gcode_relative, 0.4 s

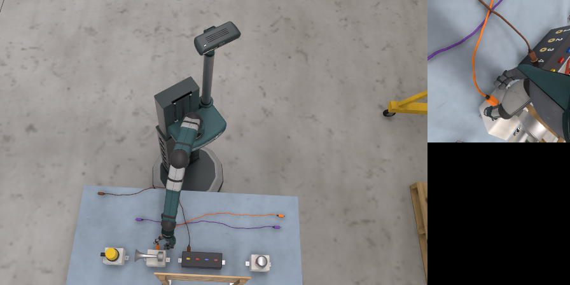R 482 -478 900, -13 -71 -70, 60 50 -62, 55, tips 16 10 124, 27 80 126, 9 81 125. Base. Camera 878 -536 3116, -31 27 -91, 56 83 5

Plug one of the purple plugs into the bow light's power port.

G91 G1 X-6.1 Y46.1 Z26.9 A1.4 B-0.8 C-1.5 S57.0
M100 (index) -1.5 0.1 -0.1
M100 (middle) -1.5 0.3 -0.7
